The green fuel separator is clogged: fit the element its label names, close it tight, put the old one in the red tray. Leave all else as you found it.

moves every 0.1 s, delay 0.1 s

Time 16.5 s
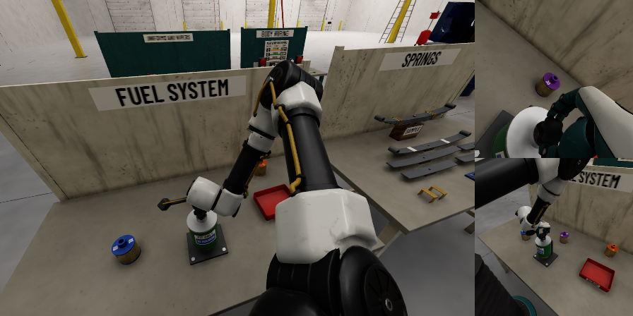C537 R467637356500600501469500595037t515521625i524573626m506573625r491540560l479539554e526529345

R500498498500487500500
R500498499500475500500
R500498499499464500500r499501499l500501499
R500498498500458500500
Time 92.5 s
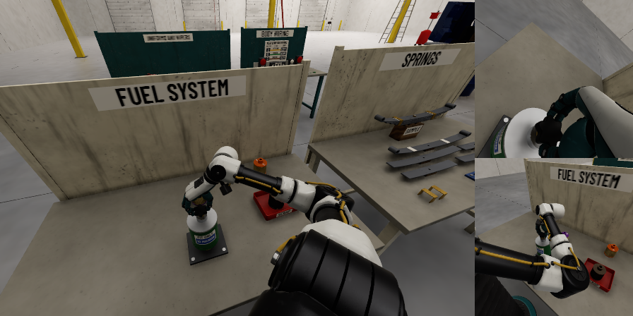C537 R466636356500600500403500477039t514519624i524573626m507573626r490543556l478542551e559597327

R493497497t501497500i500506500m500505499r500499502l500499501
R493497497i500503500m500503500r500496504l501497503
R495497495t502502500r500499505l500499504
R497498492m500499500r500499503l501499503
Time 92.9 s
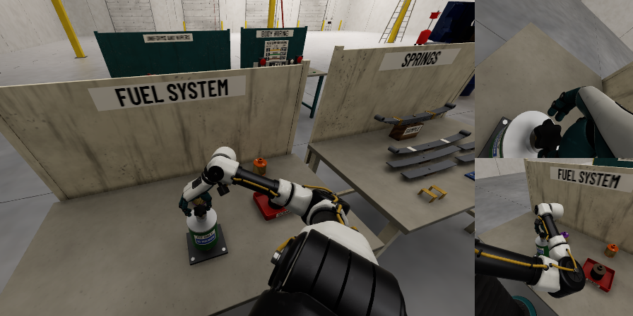C537 R465636355500600500403500478052t513511625i524578626m507578626r490541559l478540553e556601326

R498498490t503507500r500501504l501500505
R497498489t503508500r500500504
R495498490t503510500l500500504
R494498490t503510499i499499500r500500502
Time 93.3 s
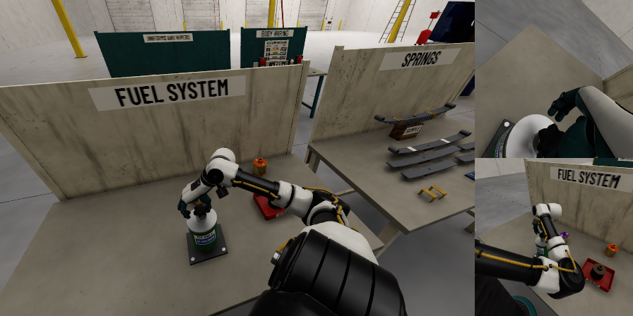C537 R464635353500600500403500478052t514510625i524578626m507577626r490541563l479539558e557601326

R492498492t502511499
R490499493t500511499r500499501
R488499495t499510499r500499501
R487499498t497509499
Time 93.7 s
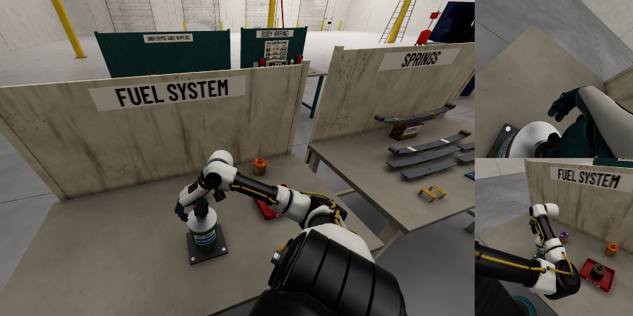C537 R462635350500600500402500478047t519515624i523577626m507577626r490541565l478539560e555605324

R486499501t496506499
R485499503t495504499
R485499506t493501499
R487499510t492499500
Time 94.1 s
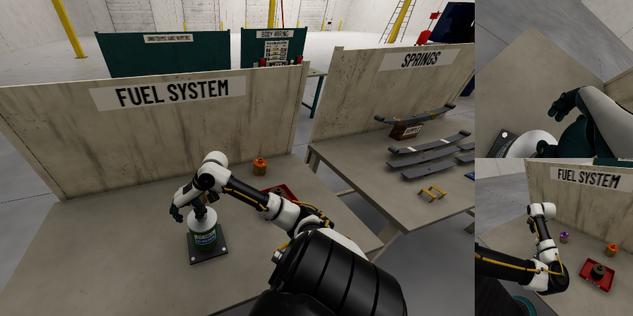C537 R458635350500600500402500478039t520523624i523577626m507577626r490540566l478539560e547612321

R490499514t492496500
R495500517t492494501
R502500519t493491501
R509500518t495489501
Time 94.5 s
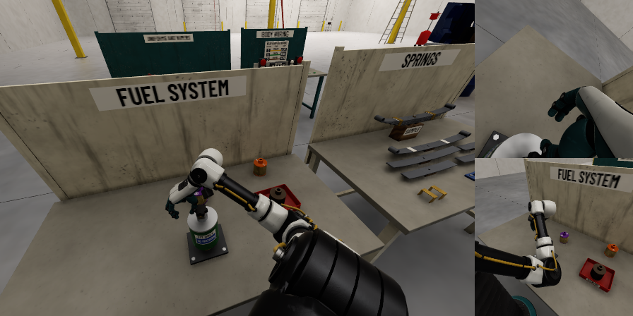C537 R454635355500600500403500478037t514526623i523577626m507577626r490540566l478539560e539615322

R516500515t497487501
R520500509t500485502
R521500500t504486502
R518499492t506490501
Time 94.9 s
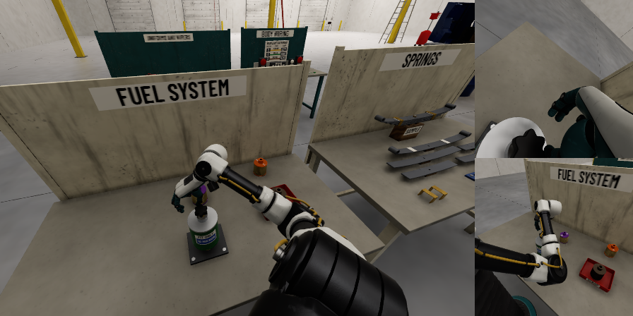C537 R459636359500600500403500477044t507519624i523577626m507577626r490540566l478539560e545610324

R513499485t508494500
R508498481t508498500
R502498479t508502500
R497499481t507506500
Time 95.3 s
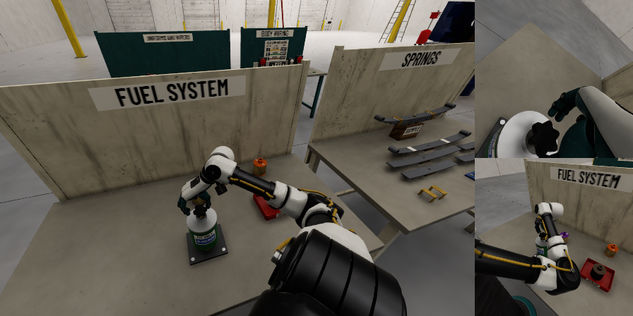C537 R464636355500600500403500477056t513506624i523577626m507577626r490540566l478539560e556602325

R490499484t505508500
R484499489t503510500
R479499496t501511500
R478499503t499511500
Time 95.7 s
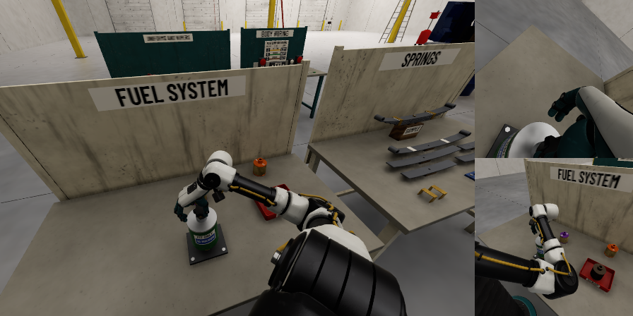C537 R461636350500600500403500478054t519509624i523577626m507577626r490540566l478539560e553607323

R480499510t496510500
R485499516t494508500
R494500521t492503500
R503500522t490499500
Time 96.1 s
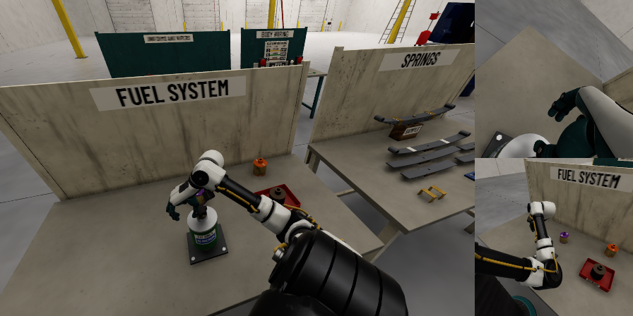C537 R455636352500600500402500478040t523522624i523577626m507577626r490540566l478539560e541615321

R512500519t490494500
R518500515t491489500
R521501506t495485501
R521500498t500484501
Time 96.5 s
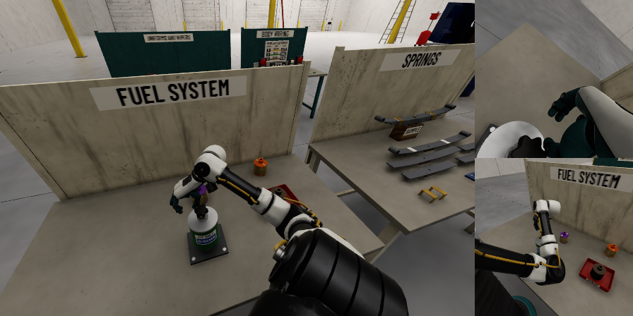C537 R458636360500600500403500478036t509526622i523577626m507577626r490540566l478539560e546609325

R517499488t504486501
R512499483t507491501
R505499479t509495501
R499499479t509500501
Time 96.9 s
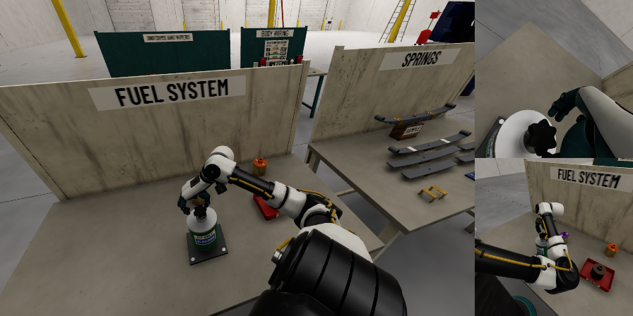C537 R464636356500600500403500477054t509508624i523577626m507577626r490540566l478539560e555602325

R493499482t508505501
R487499487t506508501
R482499493t504510501
R478499499t501511500
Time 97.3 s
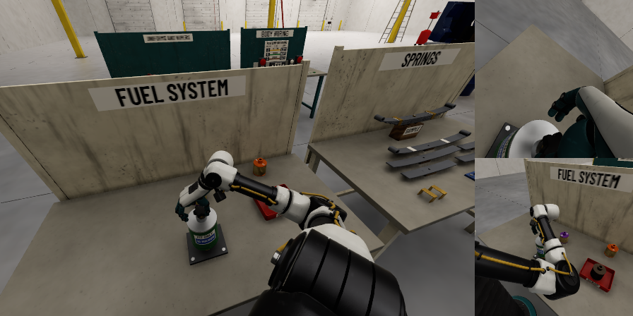C537 R461636350500600500403500478055t519508625i523577626m507577626r490540566l478539560e551609322

R478499507t498511500
R481499513t495510499
R489499519
R498500522t491501499
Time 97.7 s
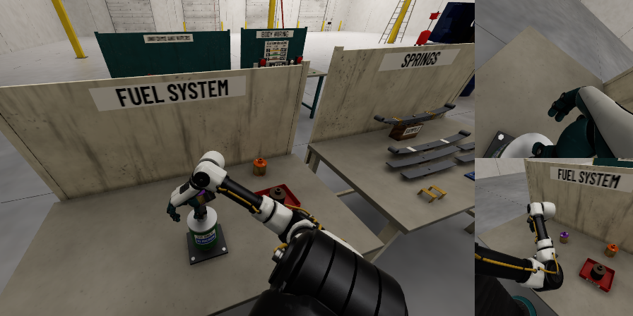C537 R455636351500600500402500478042t524520625i523577626m507577626r490540566l478539560e541615321

R508500522t490497500
R516500518t490492501
R520501511t492487501
R521501502t497484502
